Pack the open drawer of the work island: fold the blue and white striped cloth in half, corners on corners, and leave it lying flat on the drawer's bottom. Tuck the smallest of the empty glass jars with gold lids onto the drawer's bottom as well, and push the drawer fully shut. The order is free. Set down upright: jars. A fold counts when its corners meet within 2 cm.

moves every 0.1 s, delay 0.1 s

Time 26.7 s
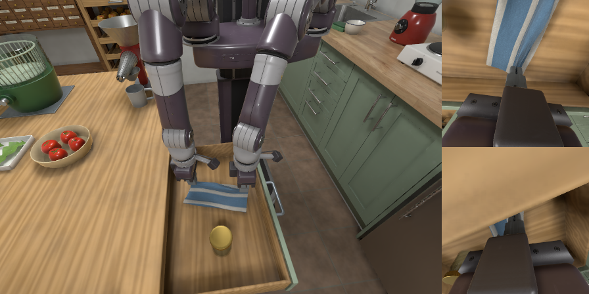C546 R474643348501600508510492599002e474518359 L516644341500600500501500600002e538531379

R501502504501500500500
hold
hold
hold
R500499501
hold
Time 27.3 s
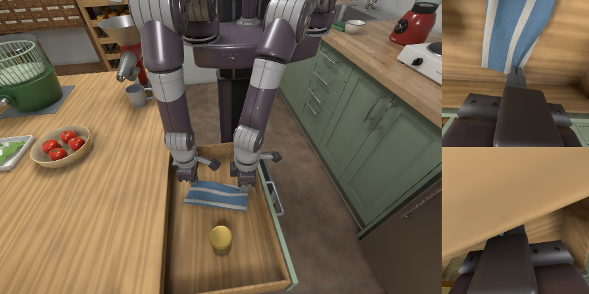C546 R474646350501599510510489599002e474521359 L516647343500600500501500600002e537533379

hold
hold
hold
R500499501500500500522 L501499501500500500522
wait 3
R501492501 L501492501
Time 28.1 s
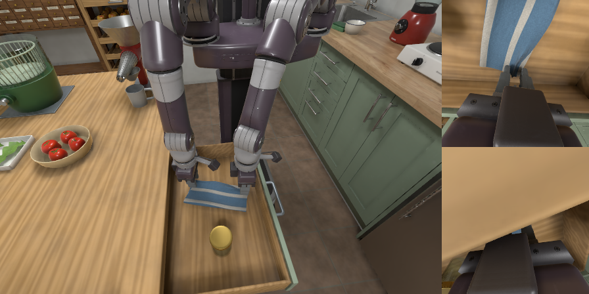C546 R474646350501599511510489599024e474521359 L516647343500600500501500600024e537533379

R501480501 L501480501
R502468501499500501500 L502467501
R504459500498500501500 L504459502
R506455500497499501500 L506454502500499500500
R508452499496498501500 L508450501500498500500
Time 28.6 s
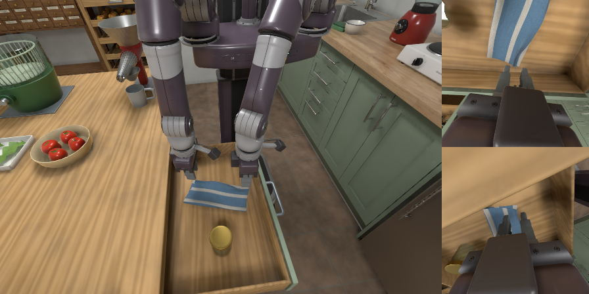C546 R475632350500600508510492599024e475510362 L517633343500600500501500600024e538521380

R509457500495498500500e508460513 L509455501e506476504
R507466500496498500500 L508465501501499499500
R505479500498499500500 L505478501
L503490501500499500500
R501497500
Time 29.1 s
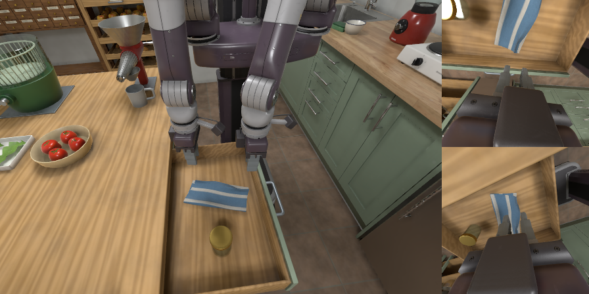C546 R478615350500600502507498600024e478491368 L520615343500600500499500600024e542505384

hold
hold
R509499500500498501500 L505498503500497500540
R519499497500495501500 L510497505500494500540
R531500493500492502500 L518495507500489500540
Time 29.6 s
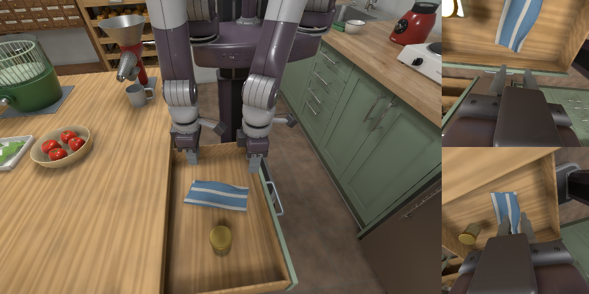C546 R480615350499600502505498600024e479491369 L521615343500600500495500600054e543504384

R540500491500490502500 L525493508500484500530
R549500488499487503500 L533492511501479500500
R556500487499485503500 L537490513500476500500
R560501486499485505500 L537487513500474499500
R562501485499485507500 L536485513500474497500
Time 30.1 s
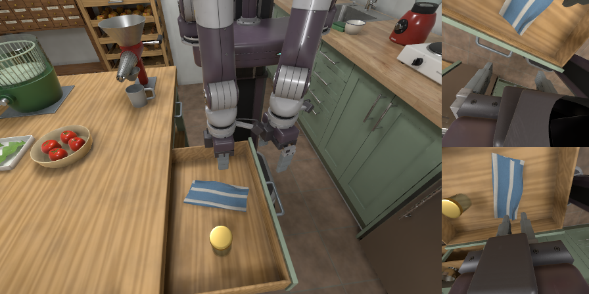C546 R503615345499600499486500599024e496492369 L537612349497600501461498592094e551497385

R565503485501481509500 L536484513499474496500
R567506489502479511500 L535483512498475495500
R568508492502479513500 L535482511498476494500
R566510494501479513500 L535483510500477494500
R553518493498483512500 L538487512502476495500
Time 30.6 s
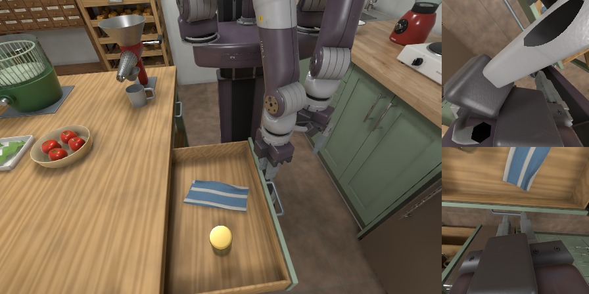C546 R535616337496600497459501591024e515499371 L556606357496600498422498563094e564488389

R539528491496488510500 L540489514502475496500
R524540495496493508500 L540490514501474497500
R512545498496497505500 L540490514501473498500
R503543500497499504500 L540490515501473499500
R499536500497499503500 L540489515501474499500
